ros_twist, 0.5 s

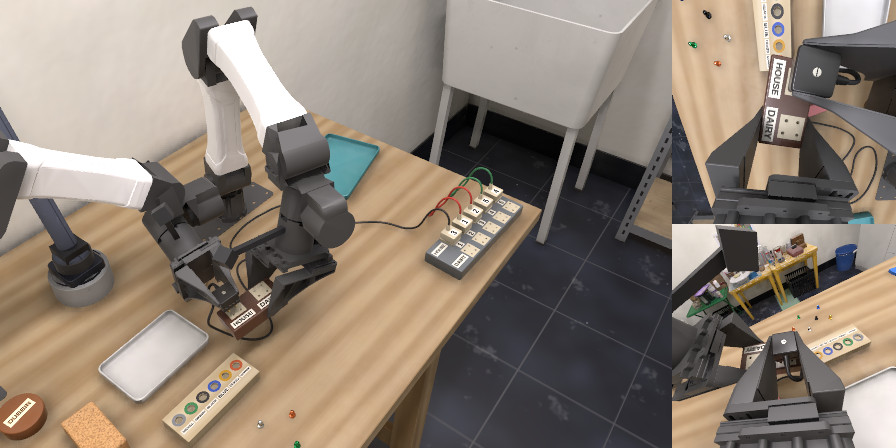R 311 59 146, 93 -19 -31, -24 -96 -13, 29. L 335 107 103, -1 -28 -96, -97 24 -6, 50. Camera 767 -289 789, -44 59 -68, 80 60 1

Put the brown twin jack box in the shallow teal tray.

right_twist: {linear: {x: 0.002, y: 0.011, z: -0.010}, angular: {x: 0.00, y: 0.00, z: 0.00}}
right_gripper: {position: 0.019}
left_twist: {linear: {x: 0.000, y: 0.000, z: 0.000}, angular: {x: 0.00, y: 0.00, z: 0.00}}
left_gripper: {position: 0.040}
